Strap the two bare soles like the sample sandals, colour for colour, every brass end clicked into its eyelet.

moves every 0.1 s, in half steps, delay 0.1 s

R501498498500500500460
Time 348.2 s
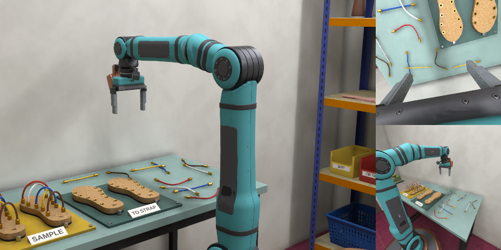C512 R446587714500600500423500437110

R499498492500500500460
R494496482500500500460
R483494460500500500460
R468490435500500500460
R452488404500500500479
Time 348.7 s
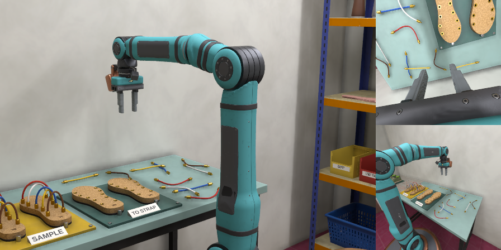C512 R444587710500600500423500437026

R439486378
R430484358
R425484346
R420484342
R420484339
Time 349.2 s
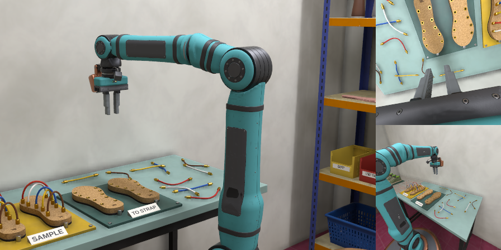C512 R429584682501600501423501437024

R420482339
R421482340
R427484350
R434486366
R448488393
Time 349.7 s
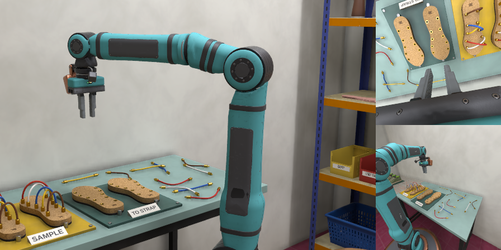C512 R415581654501600501423501437024

R464490421
R478492451
hold
hold
R501498496
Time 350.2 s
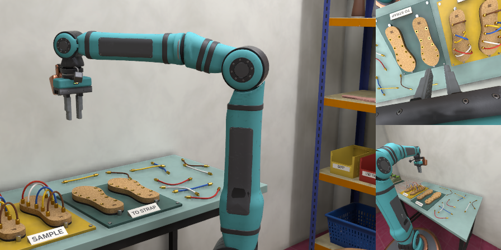C512 R411580646500600500423500437024

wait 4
R503496500
R506496499
R506494499
hold
hold
hold
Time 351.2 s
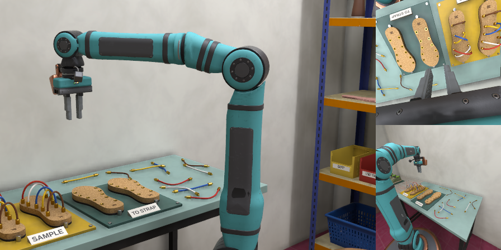C512 R411580646500600500423500437024

R503498500
E503509
E511527
E519545
E520549
E515536
hold
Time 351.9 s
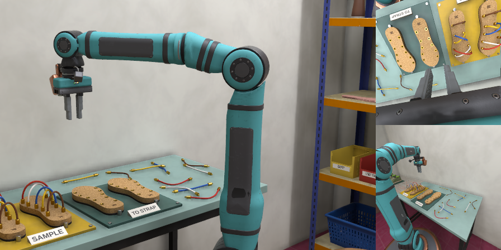C512 R411580646500600500423500437024

hold
hold
hold
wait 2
R506496502
R512494507
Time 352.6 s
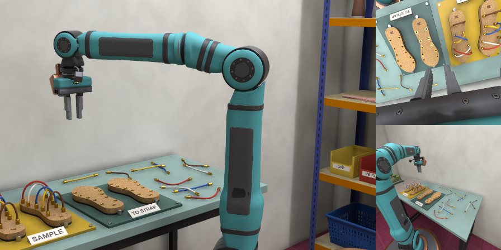C512 R412580646500600500423500437024

R526502516500496500500
R543514530500492500500
R566540546500476500500
R586566562502460501500
R602590572500440500500
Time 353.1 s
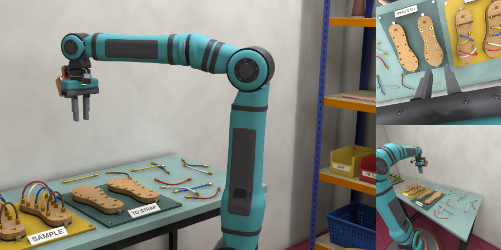C512 R421586653500600500431500427024

R609602577501424501500
R611606579501410504500
R610608579504404509500
R607606576507406521500
R603602572507414536500
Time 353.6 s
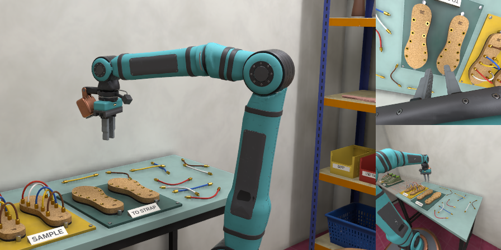C512 R441607668494600500482499402024

R593592566505428546500
R582582560503444552500
R574574554502460554500
R570568549498472554500
R566566547497482554500
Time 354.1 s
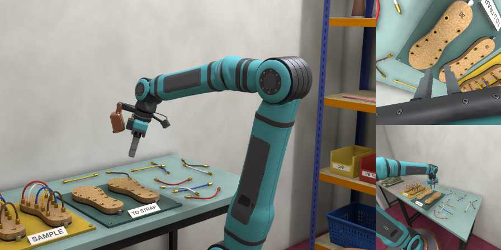C512 R456622679462592493515498401024

R566564548495490554500
R567564550493496554500
R570566551492498553500
R577572555492500551500
R582574560493500548500
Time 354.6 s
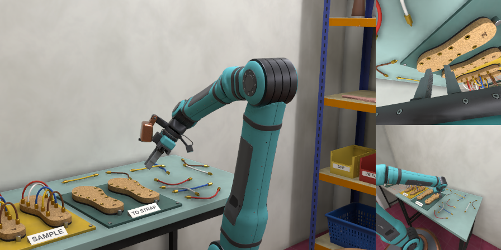C512 R468634688435575487519499402024

R578566558495502538500
R568550550497502528500
R549536534
R529528518
R513518506
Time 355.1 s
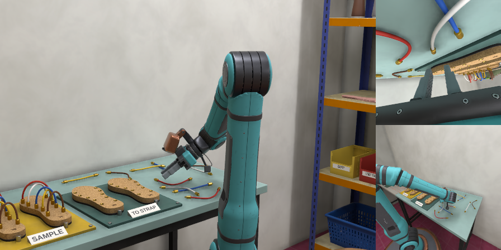C512 R480644696422561486518500402024

hold
hold
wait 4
R498498498
hold
hold
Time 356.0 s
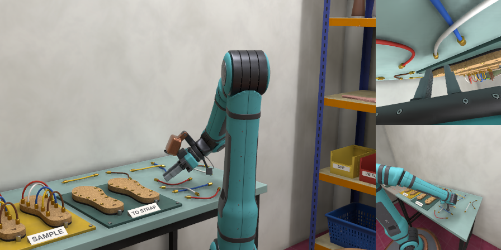C512 R480646697423562486518499402024

hold
R498506498
R497514495
R497526495
R496534497
R498534498502500500500
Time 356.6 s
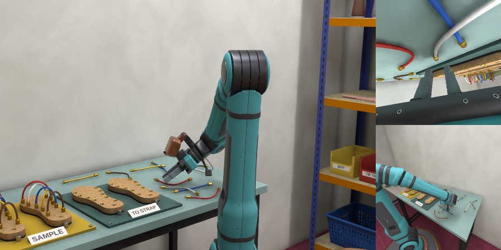C512 R479648696423562485518500402024

R500530498
R500520498
R500512498
hold
hold
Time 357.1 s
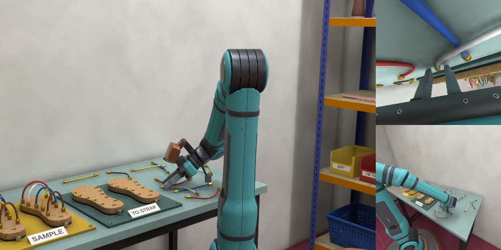C512 R479653696422562486518500402024

hold
R500498498500500500476
hold
hold
hold
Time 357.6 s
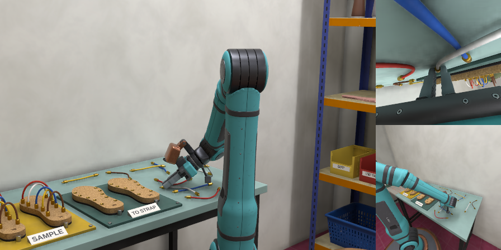C512 R479653696422562486518500402011

hold
hold
R502494498
R502486498
R502470498
R500452498500500498500
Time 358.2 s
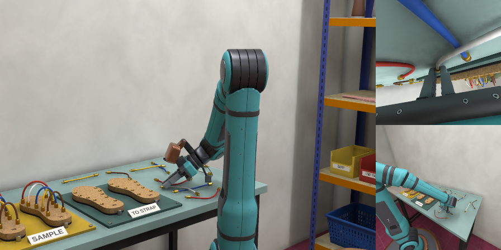C512 R479652696422562486518500402010

R500420498501498492500
R498390498503494486500
R493360495505478474500
R485344491509456465500
R468350487513434458500
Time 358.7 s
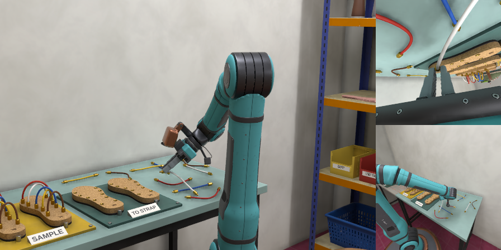C512 R478629696434572479530500405010

R451368482516416457500
R430404476520406458500
R415434473523402462500
R404460472527400467500
R397478471531398471500
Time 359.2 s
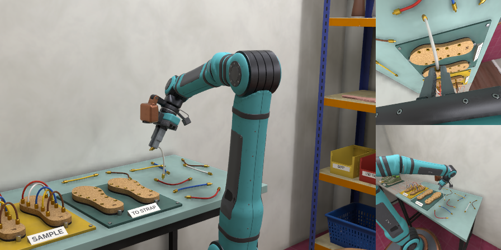C512 R466614692470588463575498434010

R395488472534396475500
R392494471537396480500
R389500469540396487500
R382504469542396493500
R374508467542400498500
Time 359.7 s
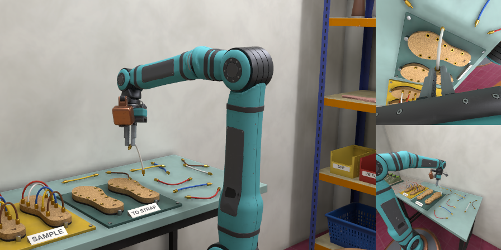C512 R446613687504598478600494495010

R364512465542406502500
R362518465536424505500
R368522465529444508500
R386530468527466508500
R404544471528480511500
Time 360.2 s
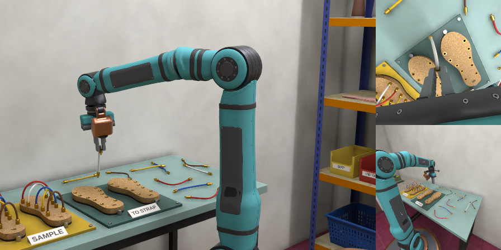C512 R419618680507600507590491542010

R430572475541490516500
R451600477556494522500
R467610457569496527500
R478602431576494530500
R480574411568494530500
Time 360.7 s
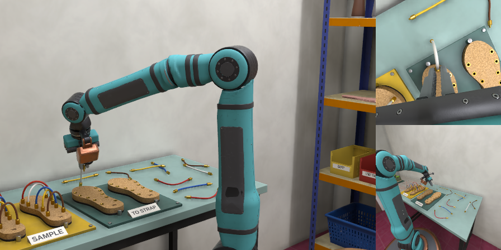C512 R410634675495592540590486542010

R483546404554494525500
R487524417534496518500
R491512437519498511500
R495506458
R499502473
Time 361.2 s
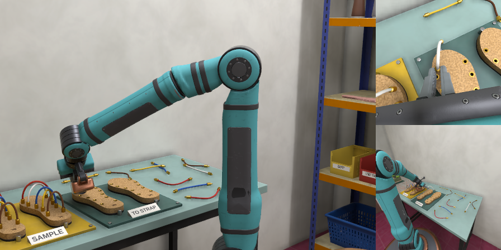C512 R407640660484577561590486541010

R500500485
hold
hold
hold
hold
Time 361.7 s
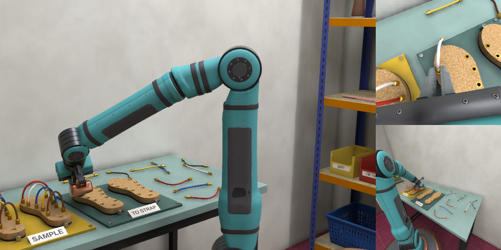C512 R407640658484577561590487541010

hold
hold
R504496502
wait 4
R504504500502500501500
R505510498503500503500
R505516498
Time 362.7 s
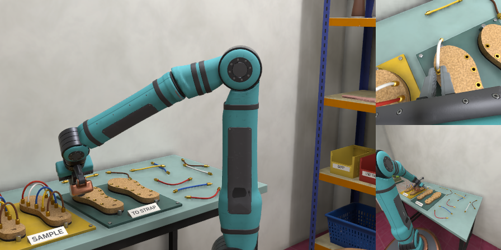C512 R407641658484577562590487541010

R504516500
R502514501
R502512501
R502510501
R502512501
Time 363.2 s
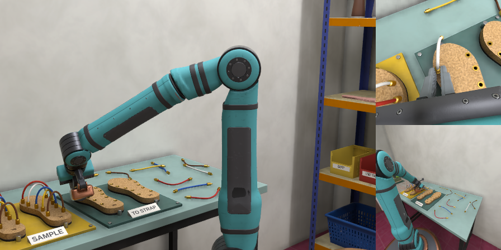C512 R407643658483576563591487540010

R502518501
R502522501
R502522501
hold
hold
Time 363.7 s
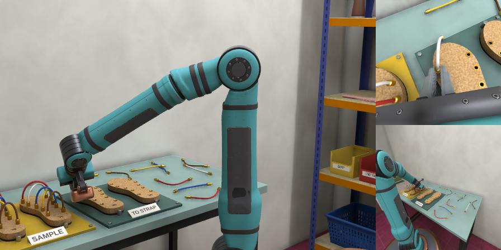C512 R407644658482575564591488540010

R501520503
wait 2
R501520503
R502522505
R502524505
R502524505
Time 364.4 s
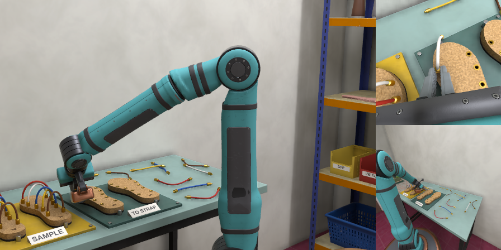C512 R407645658482575564591488540010

R500526504
hold
R500526504
hold
hold
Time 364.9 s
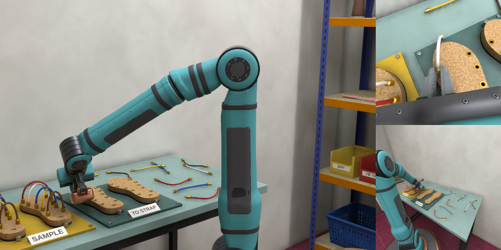C512 R407645658482575564591488540010

hold
R501514503
R501508503
R502500501
R502496501
hold
R502494501
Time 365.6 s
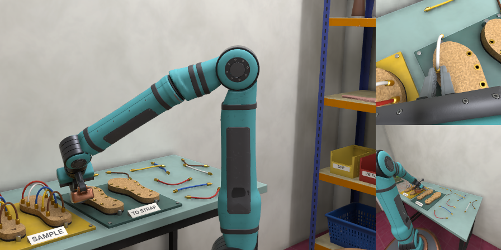C512 R407645658483576562591487540010

hold
hold
R502494501502500501514
hold
hold
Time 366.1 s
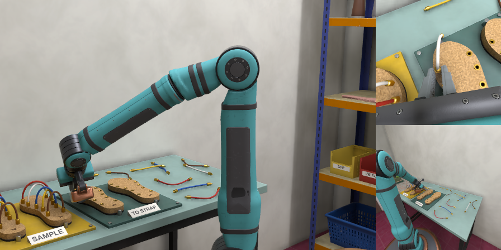C512 R407645658483576562591487540024

R503498499
R503498499
R503494497
R505488494496500498500
R507472484490500498500
R507456479484504497500
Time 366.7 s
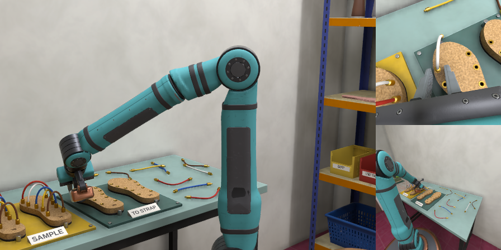C512 R407644658483577562590487541024

R506442492476526496500
R502438510469550497500
R497450527467574497500
R494466536468590500500
R495482538473600501500
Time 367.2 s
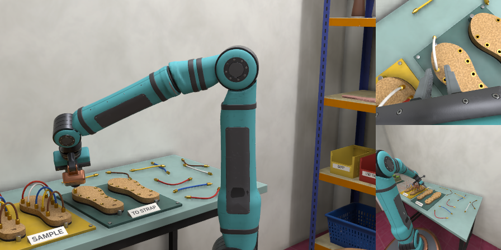C512 R407634659502587549599491513024

R495488536477604505500
R496492534480604508500
R496492533483604510500
R498494532484604511500
R498494531486606513500
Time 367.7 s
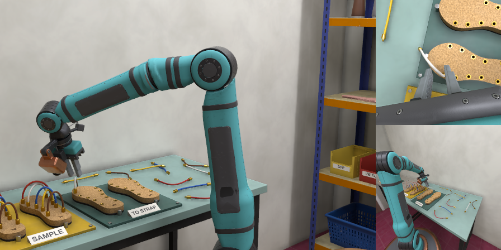C512 R406633666523594526586493449024

R497496530488606514500
R498494530491606515500
R498496528493604516500
R498496528496604517500
R497496528500604518500
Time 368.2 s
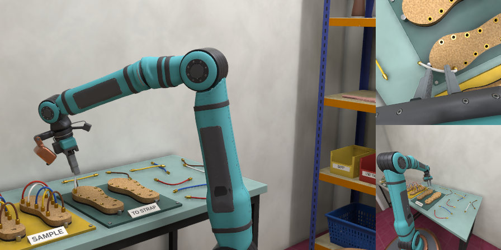C512 R405633671524597503534495406024

R496494528502606518500
R496496528503606517500
R498496530505606516500
R496498530507604516500
R496498531510604516500
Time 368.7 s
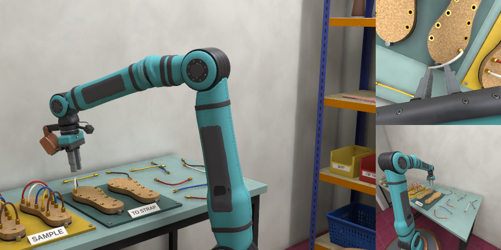C512 R404632677510599492460497408024

R497500533514604514500
R497504533514606513500
R498516528517604510500
R498528524517602509500
R499536514518590507500
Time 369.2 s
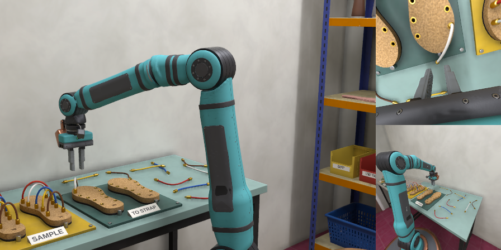C512 R403635682500600498415499448024

R499540509517574506500
R501536503514550504500
R501528503510528501500
R502516501506514502500
hold
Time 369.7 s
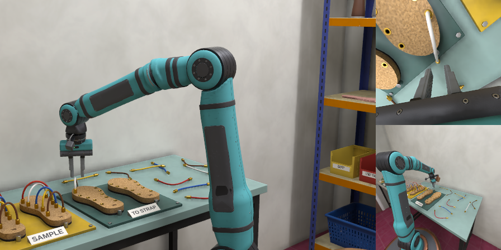C512 R403641684498600507402500480024

hold
hold
hold
R502508500496500499500
R504518503492500498500
R502536502482502497500
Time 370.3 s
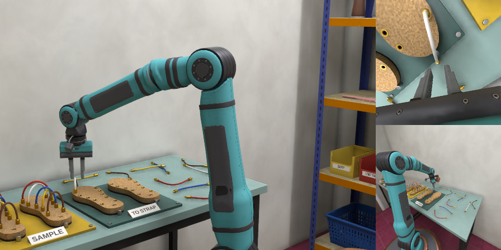C512 R403643684498600506402500481024

R502548500476504495500
R502548498478504496500
R502542498
R502526498
R502516498
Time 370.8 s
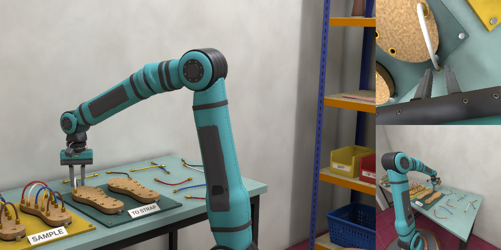C512 R403651684501600495401500483024

hold
hold
hold
R502498498500500500476
hold
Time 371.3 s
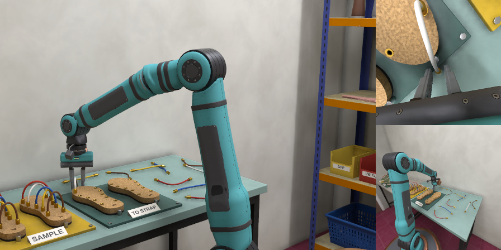C512 R403652684501600495401500483016

hold
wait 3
R502492500500504500500
R502486500498508500500
R502470500494520499500
R504454501488536500500
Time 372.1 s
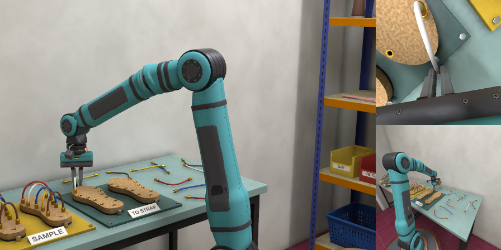C512 R403651684501600495401500485010

R506436497482558502500
R513428491476578502500
R526436480472590506500
R540452470469598509500
R549468463470600513500
